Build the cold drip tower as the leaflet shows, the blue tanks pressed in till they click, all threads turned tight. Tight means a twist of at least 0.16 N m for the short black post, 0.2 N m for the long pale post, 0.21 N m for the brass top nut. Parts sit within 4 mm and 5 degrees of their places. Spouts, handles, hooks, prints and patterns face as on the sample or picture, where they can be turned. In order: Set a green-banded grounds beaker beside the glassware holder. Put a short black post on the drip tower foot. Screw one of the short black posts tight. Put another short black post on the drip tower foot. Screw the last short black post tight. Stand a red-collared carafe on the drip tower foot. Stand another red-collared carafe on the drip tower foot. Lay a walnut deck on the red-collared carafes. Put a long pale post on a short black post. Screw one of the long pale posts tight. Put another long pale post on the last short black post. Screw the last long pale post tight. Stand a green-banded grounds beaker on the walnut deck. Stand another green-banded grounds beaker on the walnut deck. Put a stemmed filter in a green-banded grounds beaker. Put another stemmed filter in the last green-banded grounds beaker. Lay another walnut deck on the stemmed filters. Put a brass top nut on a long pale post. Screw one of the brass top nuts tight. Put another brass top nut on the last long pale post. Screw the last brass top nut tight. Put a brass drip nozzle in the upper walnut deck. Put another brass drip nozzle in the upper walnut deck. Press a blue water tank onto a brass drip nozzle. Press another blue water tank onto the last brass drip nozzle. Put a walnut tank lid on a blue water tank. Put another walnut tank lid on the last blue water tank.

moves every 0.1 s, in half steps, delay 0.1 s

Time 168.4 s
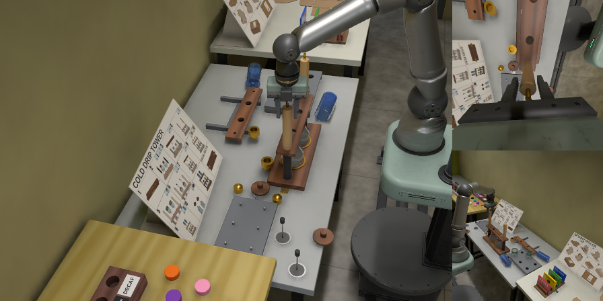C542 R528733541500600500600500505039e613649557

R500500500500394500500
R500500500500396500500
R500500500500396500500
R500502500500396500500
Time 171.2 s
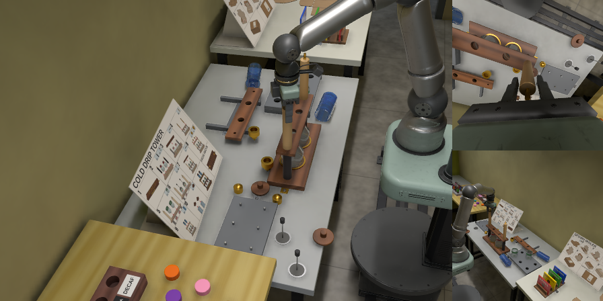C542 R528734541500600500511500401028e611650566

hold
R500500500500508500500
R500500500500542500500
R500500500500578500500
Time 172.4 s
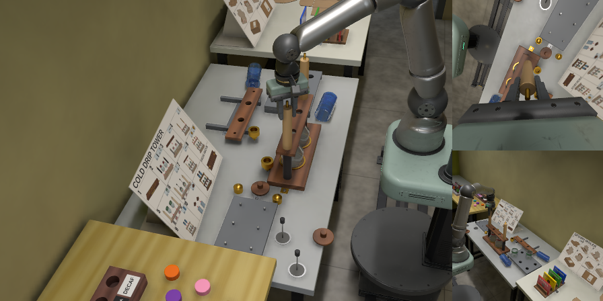C542 R528734541500600500400500493029e612650562

R498500496498604501500
R499500498500604500500
R498500501500602500500
R499500503500604500500
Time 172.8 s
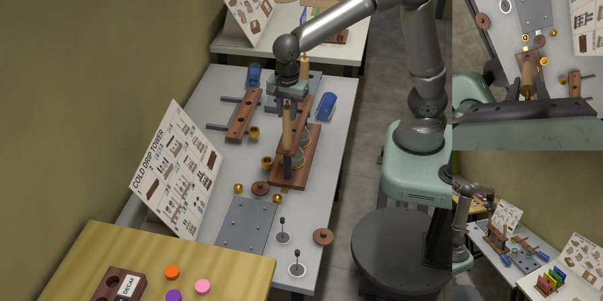C542 R528734540500600500423500563029e612650561

R500502500500604500500
R500502500500596500500
R501502502500562500500
R501502502502524499500
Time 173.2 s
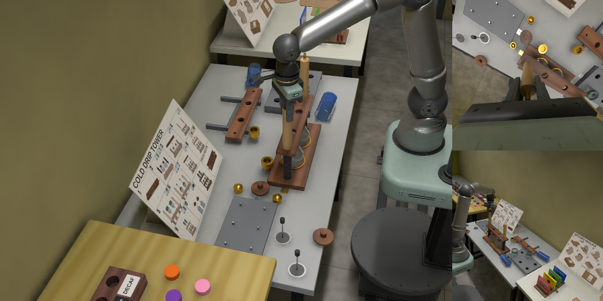C542 R528734540499600500474500597028e613649560

hold
hold
R501500502500504500516
hold
hold
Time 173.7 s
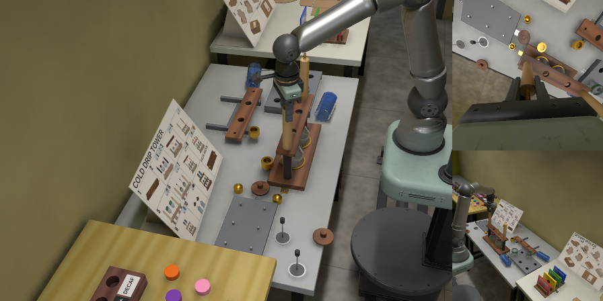C542 R528734541500600500476500597043e613649560

hold
R499500498500500500500
hold
hold
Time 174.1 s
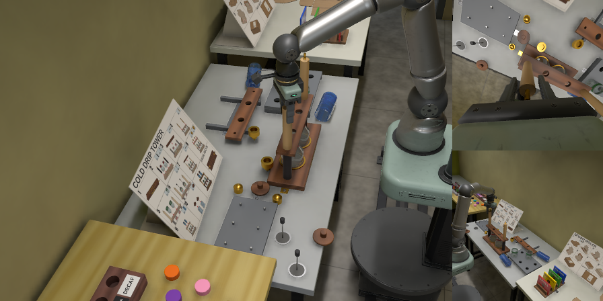C542 R528734540500600500477500597044e613649560

hold
R500498500
R500486500e498488505
R501472502e498470505
R501460502e499458503
R501450497e502456499
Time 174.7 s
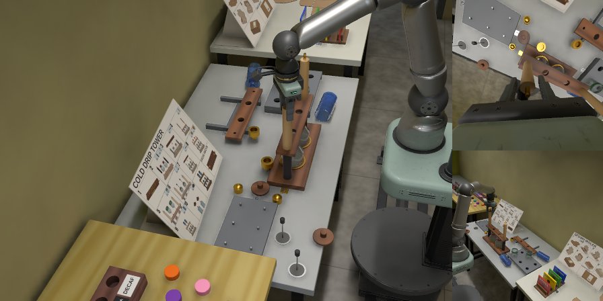C542 R528729541500600500477500597044e613644560

R501448497e502458499
R500456500e500460500
R498462501e498460501
R500460500e500460500
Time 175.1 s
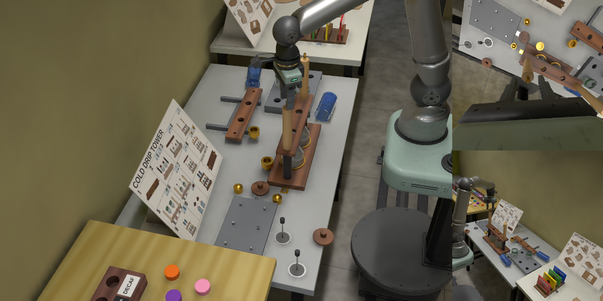C542 R528718541500600500477500597044e613635560

R500460500e500460500
R500460500e500460500
R500460500e499460498
R500460500e500460500
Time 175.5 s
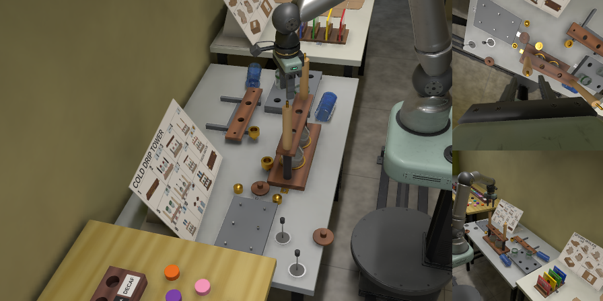C542 R528709541500600500477500597044e613626560

R500468500e496460502
R500482500e496470500
hold
hold
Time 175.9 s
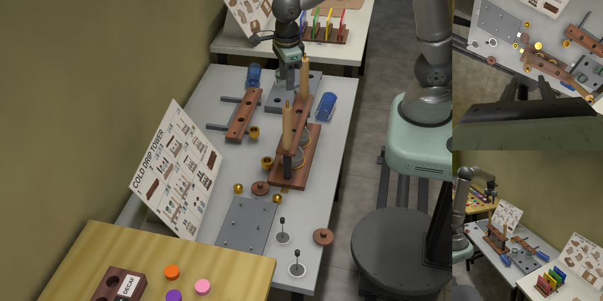C542 R528704541500600500477500597044e612619560

hold
hold
hold
R498502512500502500500
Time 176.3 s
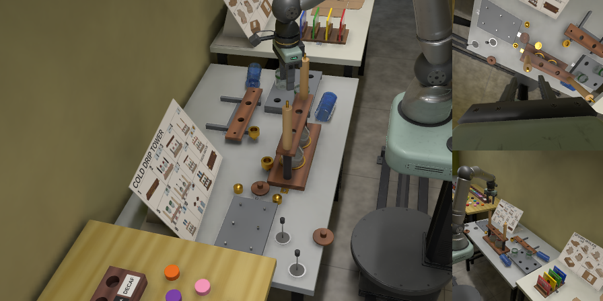C542 R528704540500600500477500597044e613620560

R497508528
R492518551500506500500
R489526575500510500500
R487534591500512500500
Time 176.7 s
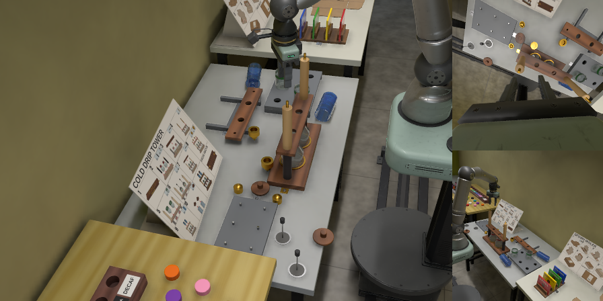C542 R526708551500600500481500598044e611620563

R488538599500512500537
R489538601500512500500
R490538602500512500500
R496540602500512500500
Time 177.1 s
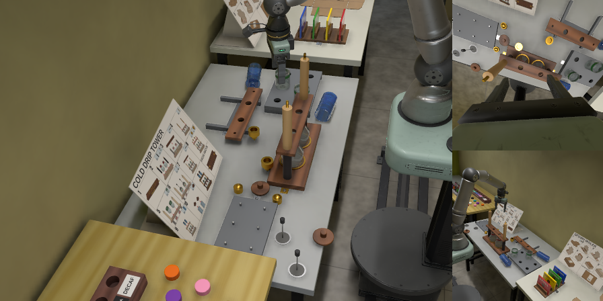C542 R524716574500600500491500600081e607622569

R503540599500514500500
R514540598502514499500
R520542598503514501500
R530542596501514502500
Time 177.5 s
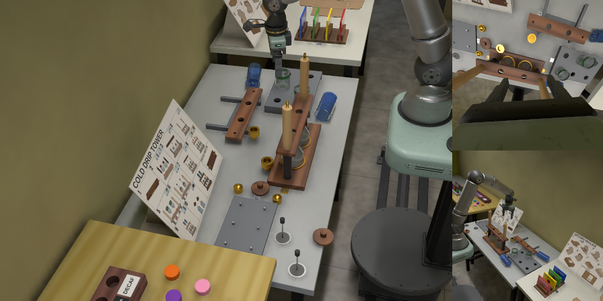C542 R526725596500600500501500600081e604624575

R540540594500512500500
R547540589500512500500
R552540584500514500500
R557544582502514499500
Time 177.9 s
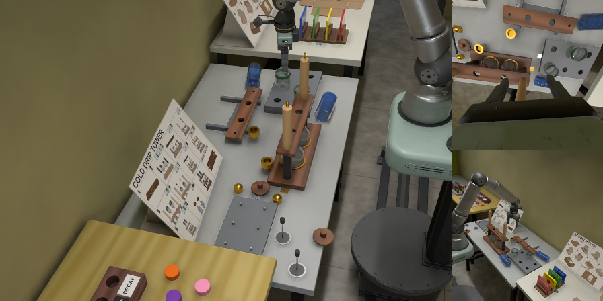C542 R536735615500600499511501599081e604626582

R555552577502512499500
R550566570500514500500
R544576562500516500500
R537586550500514500500
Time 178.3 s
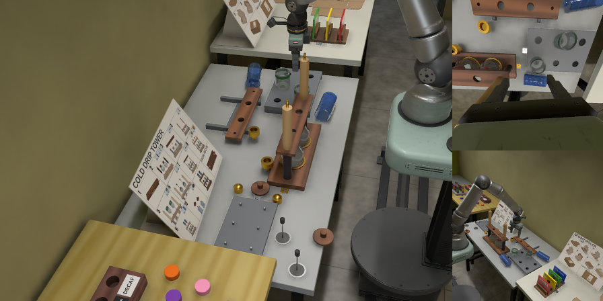C542 R548749631500600499522500597081e602630591

R527592536501514502500
R514588522503512501500
R507576510502510499500
R503554501
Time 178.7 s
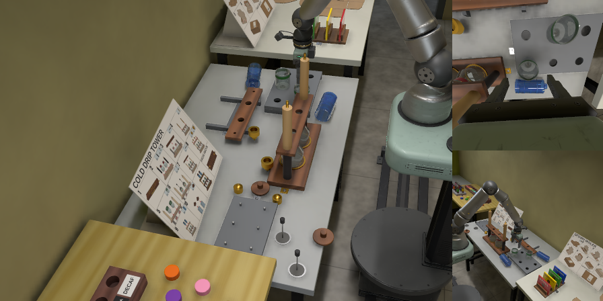C542 R552768637500600500531500595081e594638601

R502534499
R500514500
hold
hold
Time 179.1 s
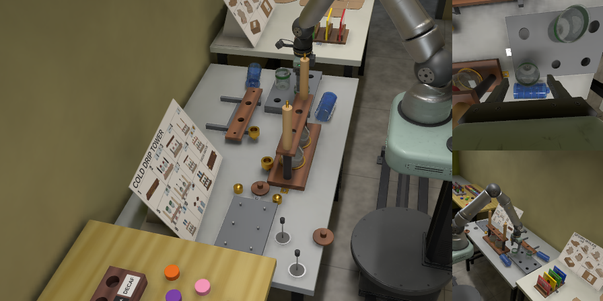C542 R552772637500600500532500595081e592640602

hold
R499512498
R499524498
R500534500
R500540500
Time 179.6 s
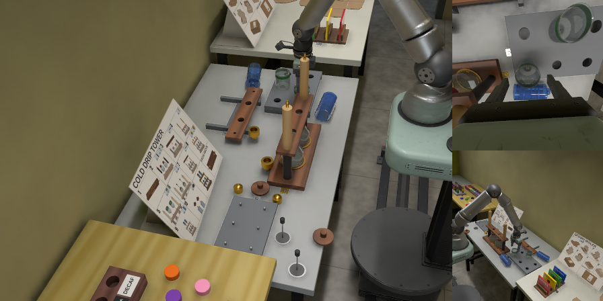C542 R552776637500600500531500595081e590643604

R500534500
R500524500
hold
hold
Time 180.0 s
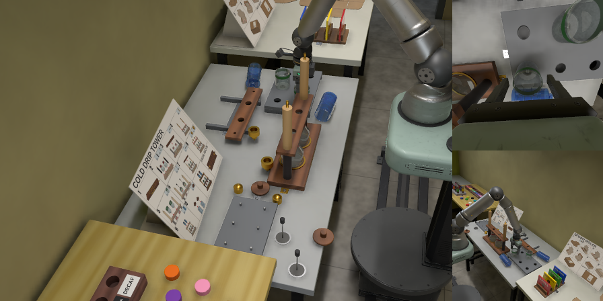C542 R552782637500600500531500595081e588646606

R500500500500500500460
R500500500500500500460
R500500500500500500460
R500500500500500500490
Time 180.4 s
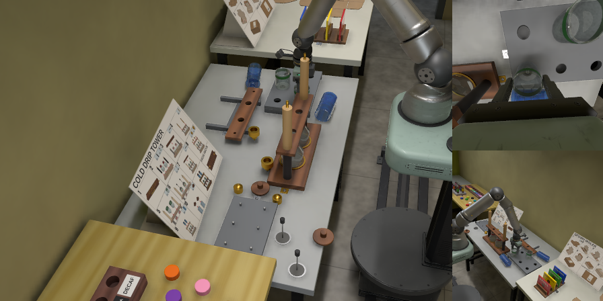C542 R552783637500600500531500595058e588646606

R500500500500500500490
R500500500500500500490
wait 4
R500488500
R500474500
R500462500
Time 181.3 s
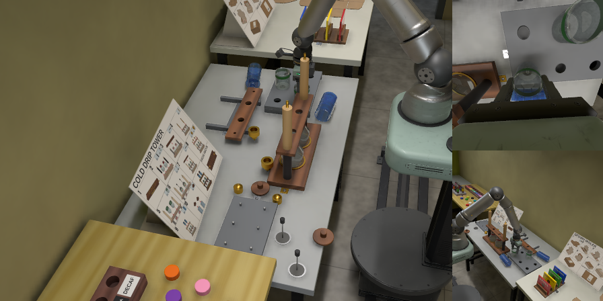C542 R552780637500600500531500595058e589645605

R500452500
R499442498500506500500
R498434494500512500500
R491420489500516500500
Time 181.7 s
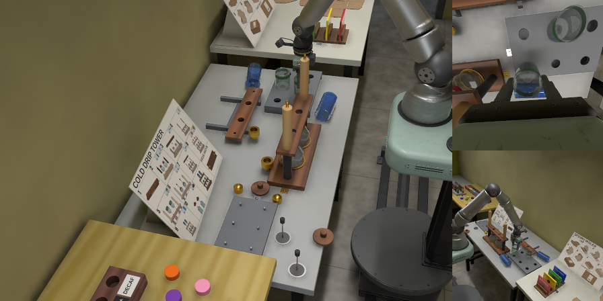C542 R551768636500600500536500593058e594638600

R481410480500520500500
R469414463500524500500
R458428448500526500500
R446446436500524500500
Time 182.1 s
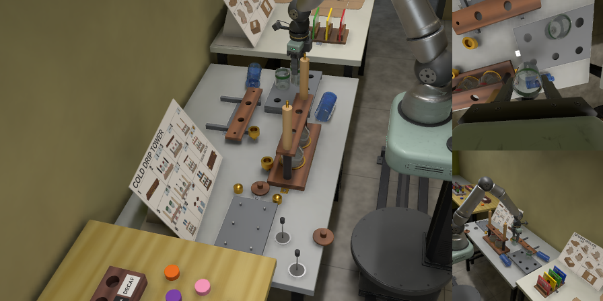C542 R545749628500600501552500586058e599630588

R440462428500522500500
R440476421497520499500
R446482415498520501500
R455484411500522500500
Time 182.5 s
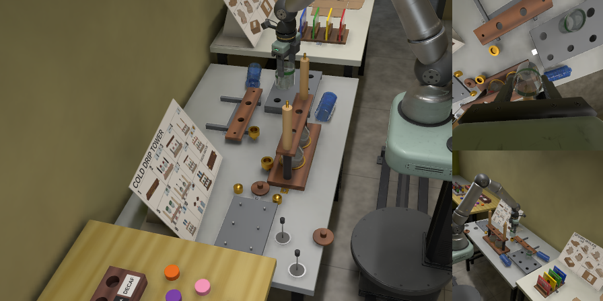C542 R532743611500600500565500576058e596628579

R468482405500522500500
R481482401500520500500
R496482399500520500500
R508484398498522501500
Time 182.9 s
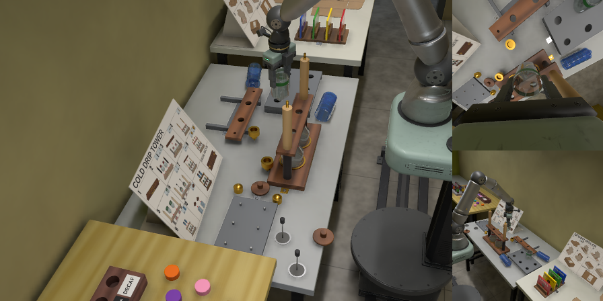C542 R528739589500600501577499564058e597626569

R517484399498522501500
R523486401500520500500
R522492405500520500500
R519504422500518500500
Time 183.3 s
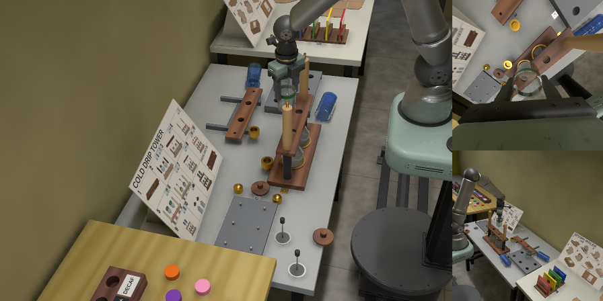C542 R532736567500600500586500551058e604623561

R515514444500514500500
R509522470497508499500
R502522490
R498514501500502500500
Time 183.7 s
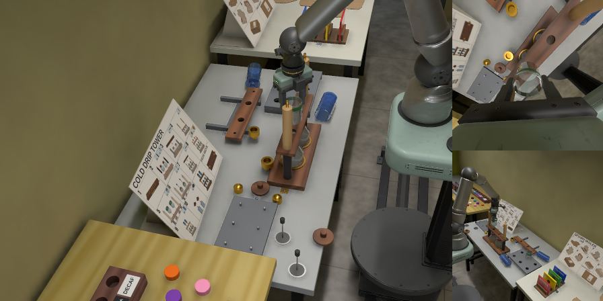C542 R534741560500600500589500545058e603623559

hold
hold
hold
R502510499
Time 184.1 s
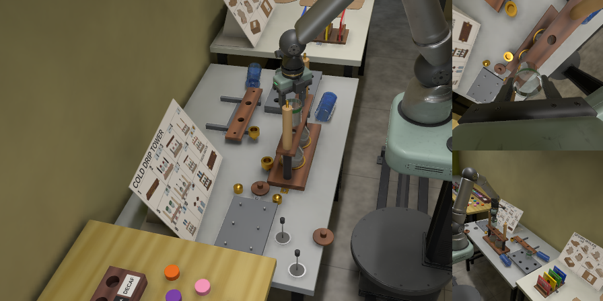C542 R534741560500600500590500544058e602623559

R502522499
R500524500
R500522500
R500518500e486506508
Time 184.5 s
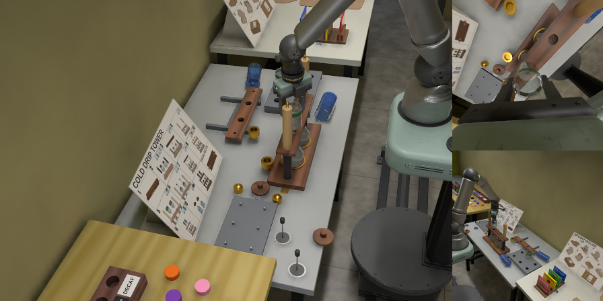C542 R534746560500600500590500544058e599624559

R500518500
R500516500
R500516500
R500516500
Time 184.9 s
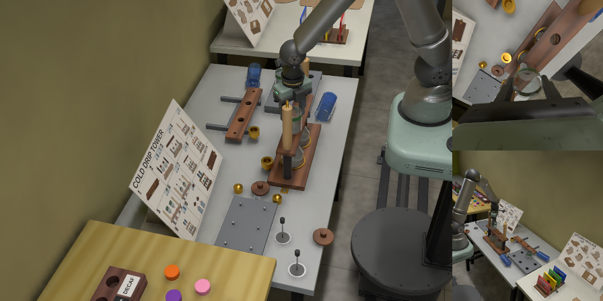C542 R534750560500600500590500544058e596626560

R500514500
hold
R500504500
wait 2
R500504500500500500516
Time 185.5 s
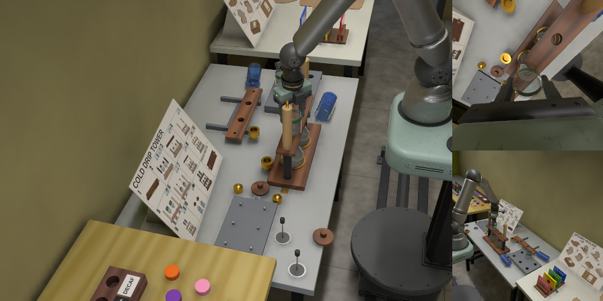C542 R534752560500600500590500544058e595626560

hold
hold
hold
hold
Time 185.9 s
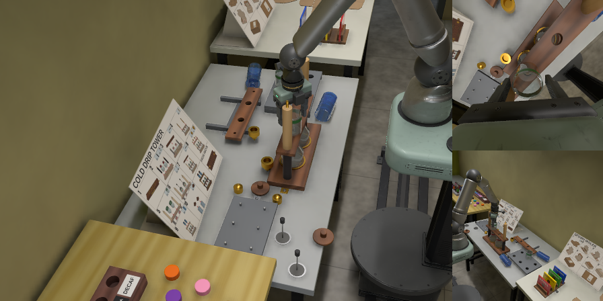C542 R534752560500600500590500544074e595626560

hold
R500486500500498500500
R499470503
R496450515500492500500
R489436531500484500500
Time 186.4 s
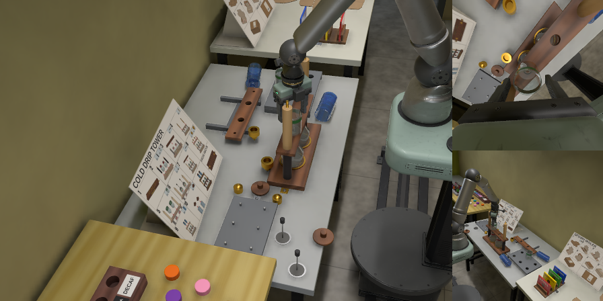C542 R534746561500600500588500547074e599624560

R480444559500478500500
R471466584500476500500
R466492598500478500500
R465508600500480500507
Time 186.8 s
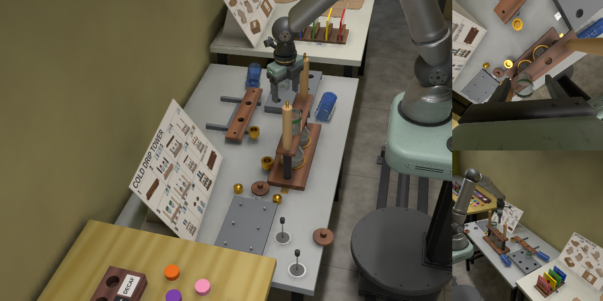C542 R528738578500600500579500561074e599625566

R466518602500482500500
R470524602500484500500
R479526603500482500500
R484526605501482502500
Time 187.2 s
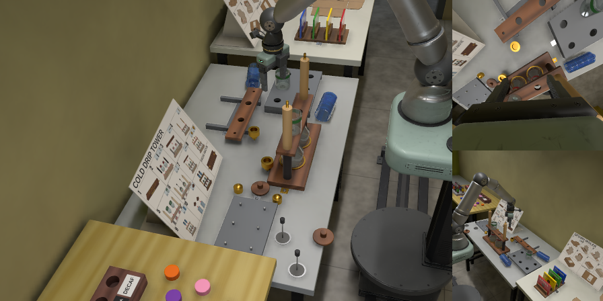C542 R521742600500600499569500572081e591631577

R492526603503482501500
R501528604502482499500
R510528604500484500500
R519526605501484502500
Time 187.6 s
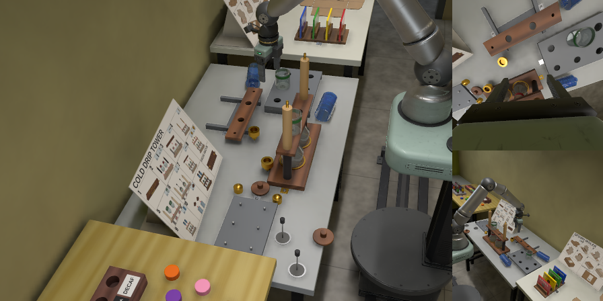C542 R521749624501600500559500581081e586637589

R526524602501482502500
R532526599500482500500
R536530598500482500500
R537532595502482499500
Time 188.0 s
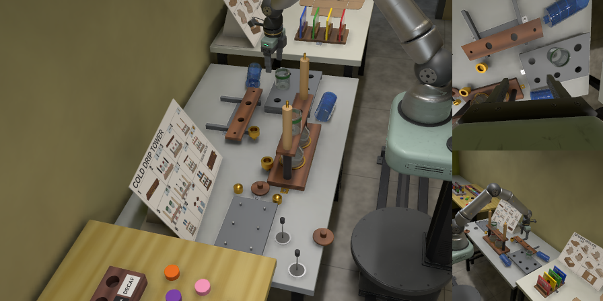C542 R528755646500600499547501588081e587643602

R537540591502482499500
R535548585501482502500
R526554565501484502500
R515556539500486500500
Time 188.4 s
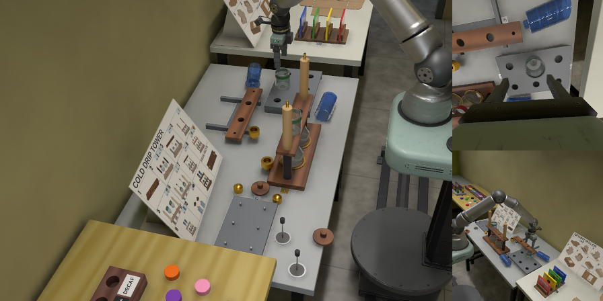C542 R536765664500600500535500594081e588652614

R504546515
R502532504
R500516500
hold
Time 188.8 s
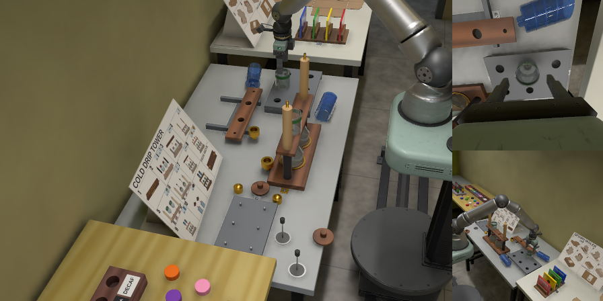C542 R536772666500600500532500595081e587657618

hold
hold
R500510500
R502522499
R502534499
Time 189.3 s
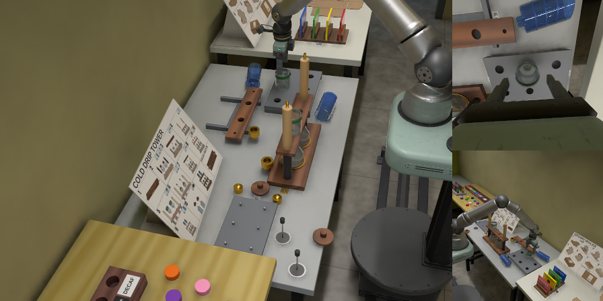C542 R536774666500600500532500595081e586658618

R500540500
R498534501
R499524498
hold
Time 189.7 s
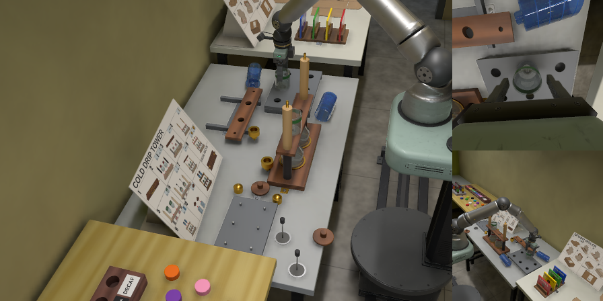C542 R536781666500600500532500595081e584662620

R500504500
hold
R500500500500500500460
R500498500500500500460
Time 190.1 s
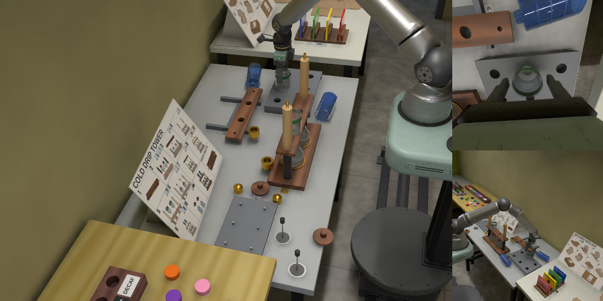C542 R536782666500600500532500595080e584662620

R500500500500500500460
R500500500500500500490
R500500500500500500490
R500500500500500500490
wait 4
R500486500
R500472500
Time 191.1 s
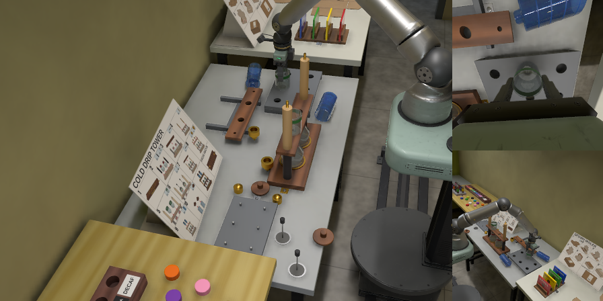C542 R537782666500600500532500595058e585662620

R500460500
R497452497500498500500
R486450482500494500500
R469452463500488500500
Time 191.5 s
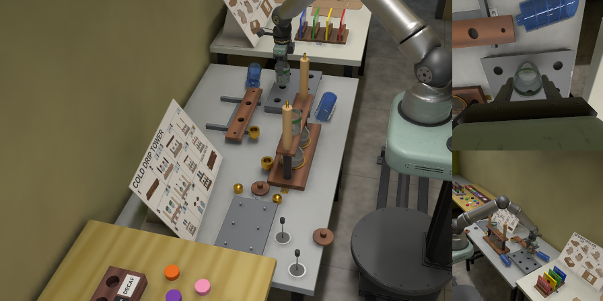C542 R536773666500600500531500595058e587656617

R453458442500482500500
R441460429500480500500
R434464424500482500500
R433466420500482500500
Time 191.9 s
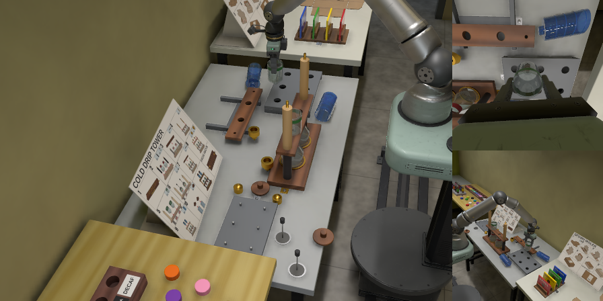C542 R525764652500600500518500598058e583651608

R438466418500480500500
R447464416500478500500
R459462411500478500500
R477460406500476500500
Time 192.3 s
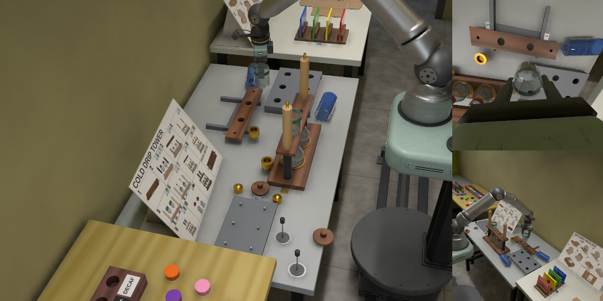C542 R512756634500600500502500600058e580647599

R502458403500474500500
R522460405498476501500
R543462412498478501500
R558464418499478498500
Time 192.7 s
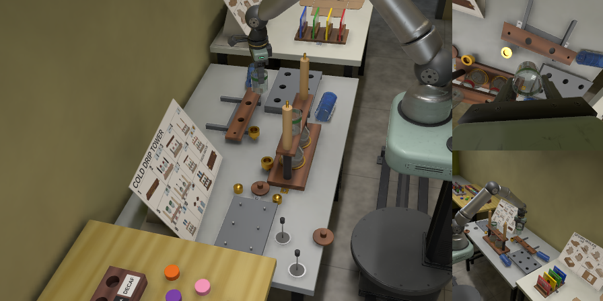C542 R514747613499600500484500599058e587636588

R570466426499478498500
R575468431500480500500
R578470434500480500500
R576476434499480498500
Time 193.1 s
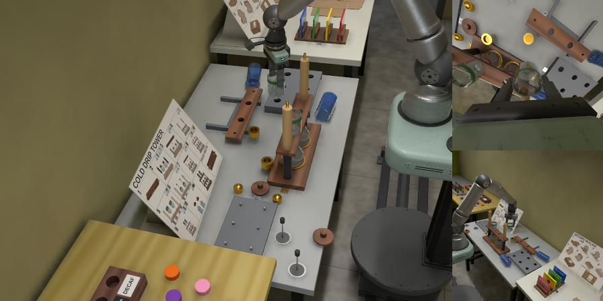C542 R529740596499600500468499595058e602625578

R567488443499482498500
R551500456499484498500
R528514475
R508522492
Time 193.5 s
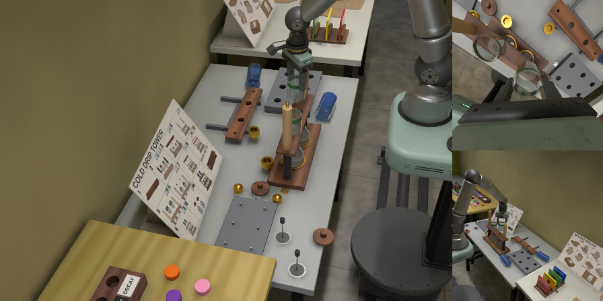C542 R542738585500600500456500590058e610621573

R500516500
hold
hold
hold
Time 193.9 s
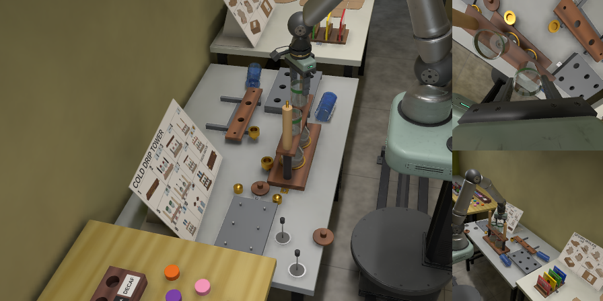C542 R543741584500600500456500590058e609622573

R498512501
R498522501
R498524501
R500522500
